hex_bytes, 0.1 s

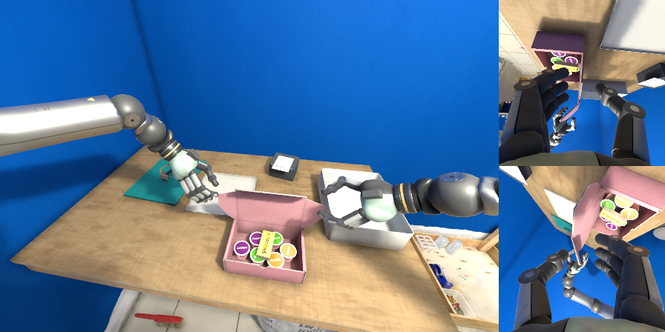R 200 378 360, -69 57 45, -11 53 -84, 41, tips 0 -31 145, 23 29 147, 0 29 146, -23 29 147. L -117 414 456, 60 79 -9, 15 0 99, 42, tips 0 31 145, 23 -28 146, 0 -29 147, -23 -28 147. Base. Camera 616, 0 58 81, 100 0 0

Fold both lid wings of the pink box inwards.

89B7BA8096F987290EAB08008008008008008008008008008008008008048017FF800800800AAC800800800800800800800800800800800800800800800
